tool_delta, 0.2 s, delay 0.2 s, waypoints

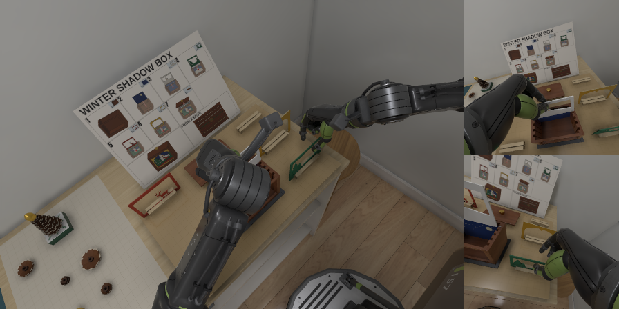R 114 592 392, -28 95 -17, -52 0 85, 16, tips 15 25 124, 15 68 126, 7 44 74, -10 40 66, -21 39 60. L -73 498 296, 19 92 34, 79 6 -61, 0, tips 16 -39 124, 17 -51 126, 6 -45 62, -10 -43 56, -22 -42 51. Base. Camera 728, -13 84 53, 99 15 0

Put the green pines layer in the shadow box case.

R500500500500500500499t500500500i500500500m500500500r500500500l500500500 L496500507t502488496i501511496m500500500r500500501l501501500 B500500500
